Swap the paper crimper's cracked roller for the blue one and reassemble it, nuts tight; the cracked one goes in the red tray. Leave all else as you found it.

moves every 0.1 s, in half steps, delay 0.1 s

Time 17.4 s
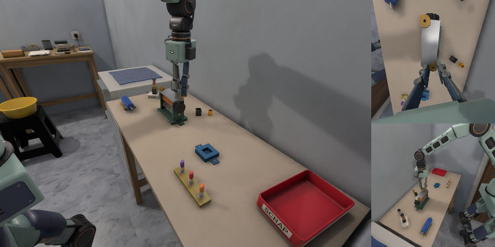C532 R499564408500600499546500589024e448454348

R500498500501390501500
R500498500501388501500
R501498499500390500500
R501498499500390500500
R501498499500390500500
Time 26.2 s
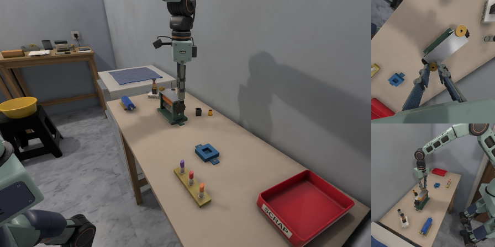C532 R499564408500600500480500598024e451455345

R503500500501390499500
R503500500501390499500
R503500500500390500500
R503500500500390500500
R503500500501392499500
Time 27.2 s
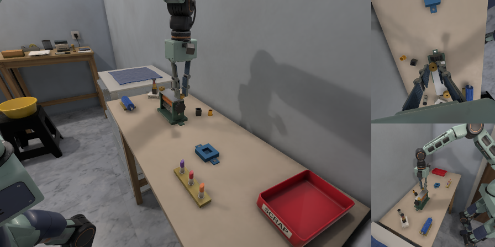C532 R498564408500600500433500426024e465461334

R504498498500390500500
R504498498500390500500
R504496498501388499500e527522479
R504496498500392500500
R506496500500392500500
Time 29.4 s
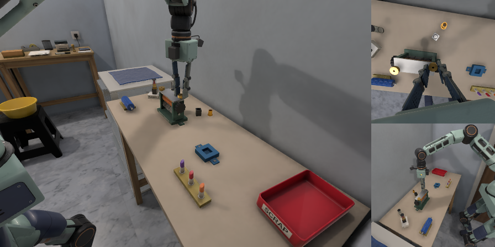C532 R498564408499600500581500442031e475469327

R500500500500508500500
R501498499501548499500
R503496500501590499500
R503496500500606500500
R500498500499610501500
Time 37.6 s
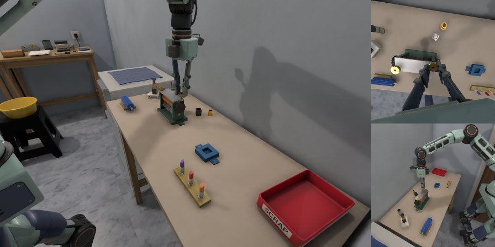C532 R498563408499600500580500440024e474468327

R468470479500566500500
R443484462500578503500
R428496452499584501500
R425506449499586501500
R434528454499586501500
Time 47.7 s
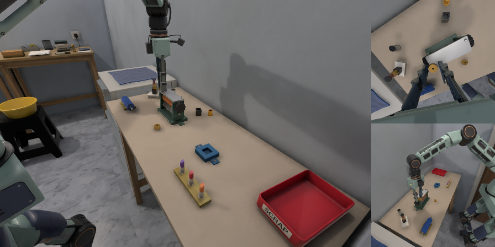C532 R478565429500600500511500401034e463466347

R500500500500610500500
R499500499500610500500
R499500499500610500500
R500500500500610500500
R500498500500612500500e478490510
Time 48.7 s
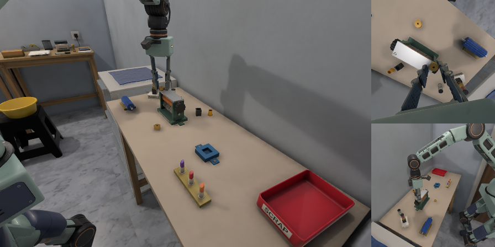C532 R478565429500600500405500531034e450460353

R500500500500608500500
R499500499500608500500
R500500500500610500500
R500500500500612500500e481496510
R500500500500612500500
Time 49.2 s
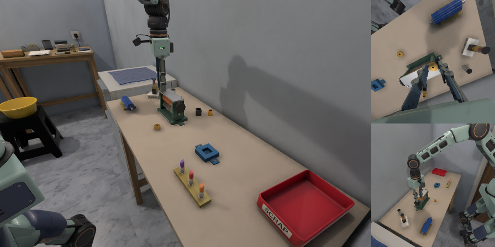C532 R478565429500600500478500598034e443458357

R500500500500610500500
R499500501500610500500
R500500500500612500500
R500500500500610500500
R500500500500608500500
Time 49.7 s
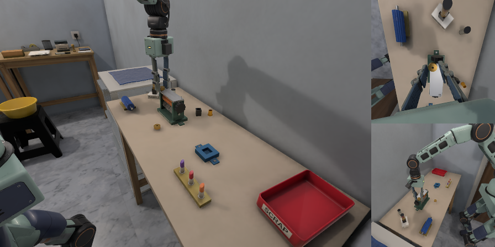C532 R478565429500600500574500567034e436457361

R499500499500610500500
R499502499500612500500
R500500500500608500500
R500500500499574501500
R500500500500530500500
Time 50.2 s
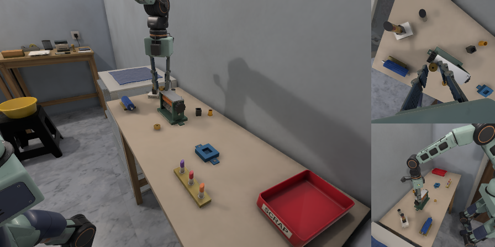C532 R478564429500600500593500464034e429458365

hold
hold
R501500501499498499475
hold
R500500500
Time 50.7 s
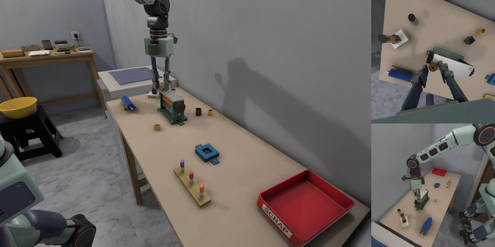C532 R478564429500600500591500458032e428458365

hold
hold
hold
R501500499500498500500
R501500499500462500500e516498491
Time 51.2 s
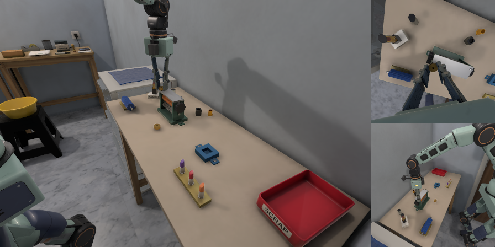C532 R478564429501600500591499459024e428458365

R501500499500418500500
R501500499500396500500
R501498499500388500500
R501498499500388500500
R501498499500390500500
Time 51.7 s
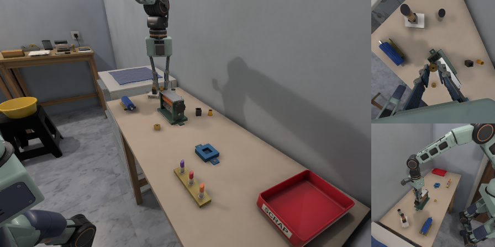C532 R477565429500600500596500529024e433457362

R503498500500390500500
R503498500500390500500
R503498500500388500500
R503498500500388500500
R504498501500388500500e532504483
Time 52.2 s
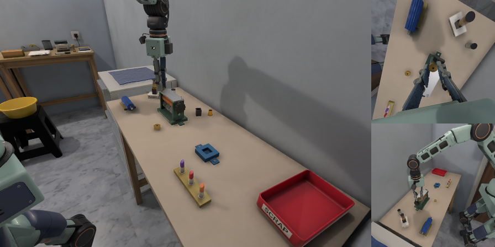C532 R477565429500600500523500597024e440457359

R504498501500390500500
R504498501500392500500
R504498501501390499500
R504498501501390499500
R504498501500388500500
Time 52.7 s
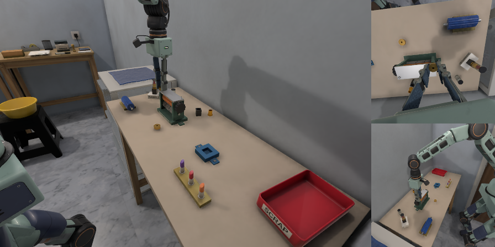C532 R477565429500600500421500561024e448459354

R504498501500388500500
R503498503501390499500e530512484
R503498503501390499500
R503498503501390499500
R503498503501390499500
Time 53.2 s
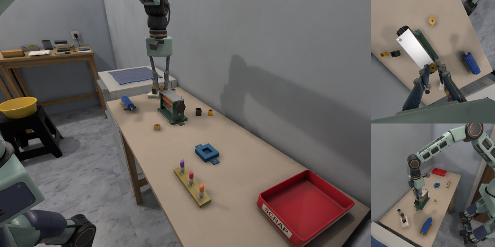C532 R477565429500600499404500471024e454461351

R503498503501388499500
R503498503501390499500
R503498503500390500500
R503498503500390500500e530520487
R504498501501388499500
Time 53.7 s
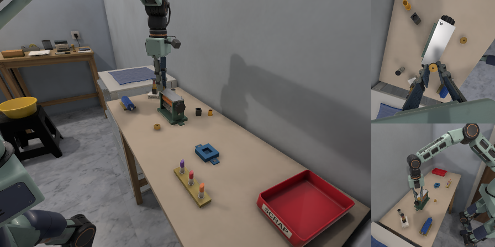C532 R477565429500600499476499403024e461465348

R503498500500390500500
R503498500500390500500
R503498500500388500500
R504498498500392500500e525524490
R506498500501426499500
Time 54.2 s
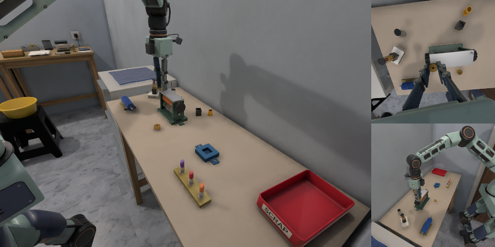C532 R477565429500600500573500431024e467470345

hold
R506498500500496500500
hold
hold
R500500500500500500500
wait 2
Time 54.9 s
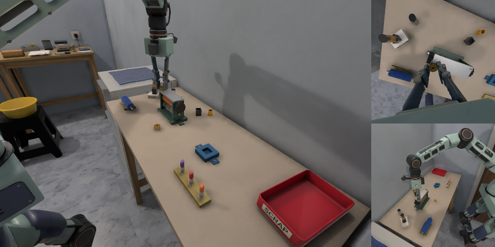C532 R477565429500600500591500460024e470473344

hold
R501500499500502500510
hold
R500500500500500500500
R499500501
hold
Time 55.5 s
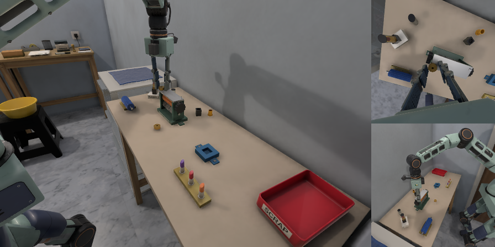C532 R477565429500600500591500459034e470473344

R500500500500530500500
R503498500500576500500
R503498500500602500500
R501498499500610500500
R499500499500610500500
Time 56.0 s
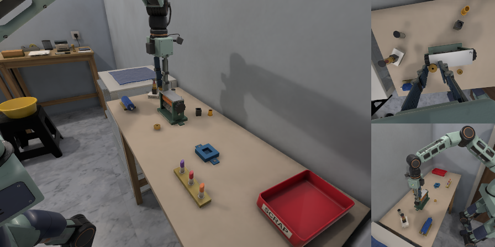C532 R478565429500600500545500411034e465468346

R500500500500610500500e481484507
R499500501500610500500
R500500500500610500500
R497500500500610500500
R500500500500610500500
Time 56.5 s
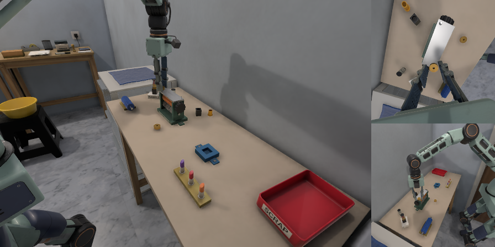C532 R478565429500600500454500411034e460465348

R500500500500610500500
R500498500500610500500
R500500500500610500500
R500500500500610500500e479490508
R499500499500610500500
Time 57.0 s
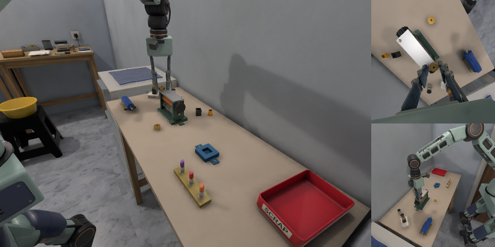C532 R478564429500600500400500496034e453460352

R500500500500610500500
R499500501500610500500
R500500500500608500500
R500500500500610500500
R500500500500610500500
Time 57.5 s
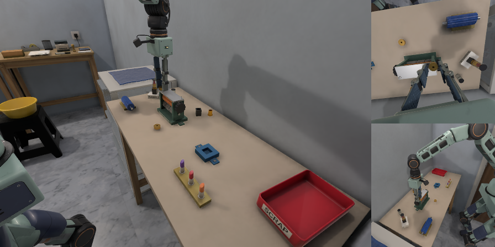C532 R478564429500600500446500584034e446458355

R500500500500610500500
R499500499500610500500
R499500501500610500500e481498510
R499500501500608500500
R500500500500612500500
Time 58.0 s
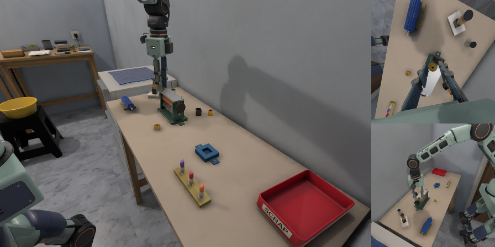C532 R478564429500600500546500589034e439457359

R500500500500610500500
R500500500500610500500
R500502500500610500500
R499502499500610500500
R499500499500610500500
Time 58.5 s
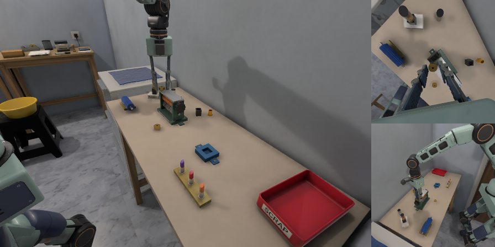C532 R478564429500600500600500505034e432457363

R500500500500582500500
R500500500500536500500
hold
hold
R501500501500498500475
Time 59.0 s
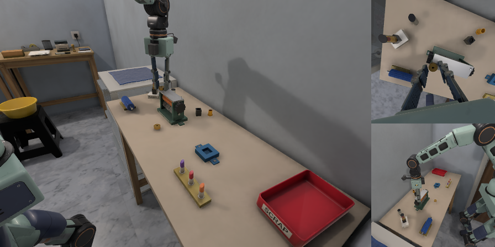C532 R478564429500600500591500458034e428458365

hold
R500500500
hold
hold
hold
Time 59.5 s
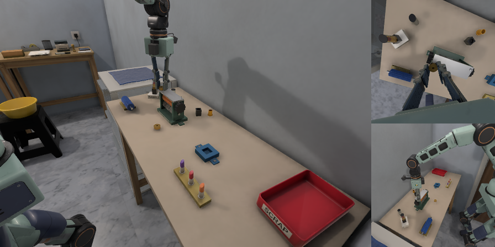C532 R478564429500600500591500459024e429458365

hold
R501500499500472500500
R501500499500426500500
R501498499499398499500
R501498499500390500500e529496483
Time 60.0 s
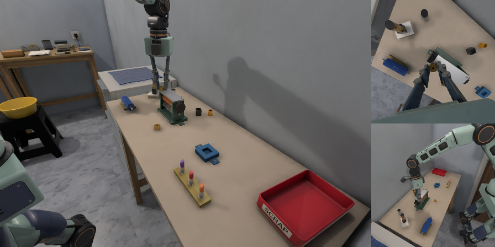C532 R478564429500600500600500504024e431457364

R501498499500390500500
R501498499501390499500
R501498499501388499500
R503498500501388499500
R503498500501390499500
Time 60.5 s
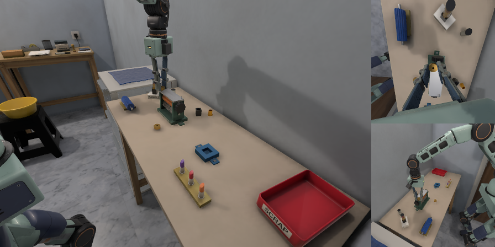C532 R477564429500600500555500583024e437457360

R503498500501392499500
R504498501501390499500e530504481
R504498501501388499500
R504498501501388499500
R504498501501390499500
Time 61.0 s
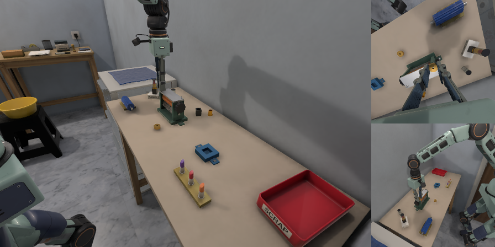C532 R477564429500600499455501589024e444458356

R504498501503390500500
R504498501501390501500
R506498502500390500500
R503498503501392499500
R503498503501390499500e532510483
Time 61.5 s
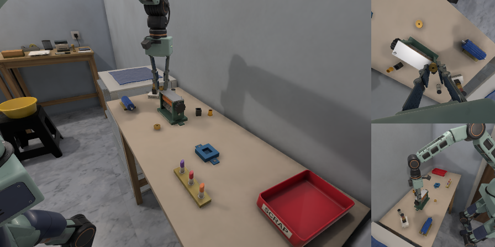C532 R477565429500600500400500496024e452460352

R503498503500388500500
R503498503500390500500
R503498503501390499500
R503498503500390500500
R503498503500388500500
